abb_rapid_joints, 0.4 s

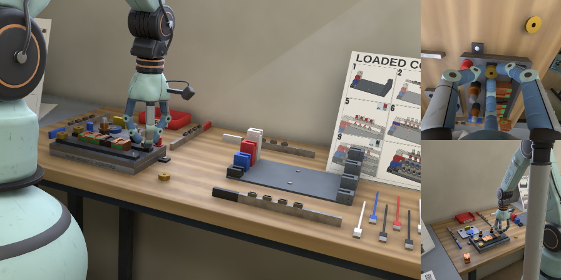R joints 4 21 124 2 28 -160, 382 -24 57, 0 1 -100, -90 43 0, 22, tips 0 -18 147, 17 9 147, -16 10 147. Torso joints 286. Base. Camera -483 -500 381, 89 34 -31, 37 -92 7
MoveAbsJ [3.8,20.6,124.2,1.9,27.8,-160.0], vmax, fine, tool0;
g_MoveTo 21.7;
Set_thumb [0.0,-18.2,146.6];
Set_index [17.3,9.1,146.7];
Set_middle [-16.0,10.0,146.9];
Set_torso [285.9];
Set_base [0.0,0.0,0.0];

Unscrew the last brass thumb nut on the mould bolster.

MoveAbsJ [3.8,19.7,124.2,1.7,28.5,-107.7], vmax, fine, tool0;
g_MoveTo 29.3;
Set_thumb [0.0,-22.5,146.5];
Set_index [19.4,10.5,146.5];
Set_middle [-19.9,11.2,146.7];
